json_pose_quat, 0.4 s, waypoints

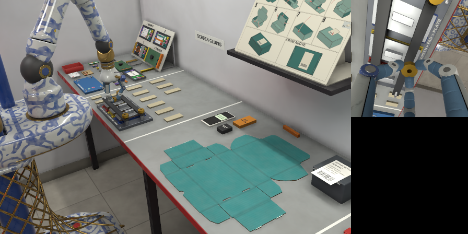R 371 151 95, 1 0 -100, -98 19 -1, 24, tips 0 -20 146, 17 10 145, -18 10 146. Base. Camera -121 -1381 808, 41 78 -47, 86 -50 -7
{"arm": {"position": [0.371, 0.151, 0.095], "rotation": [0.001, -0.638, 0.770, -0.003], "gripper": 0.024, "thumb": [0.000, -0.020, 0.146], "index": [0.017, 0.010, 0.145], "middle": [-0.018, 0.010, 0.146]}, "base": [0.000, 0.000, 0.000]}

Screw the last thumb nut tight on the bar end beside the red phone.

{"arm": {"position": [0.371, 0.245, 0.094], "rotation": [0.003, -0.857, 0.515, -0.001], "gripper": 0.009, "thumb": [0.000, -0.014, 0.143], "index": [0.009, 0.006, 0.141], "middle": [-0.008, 0.005, 0.141]}}
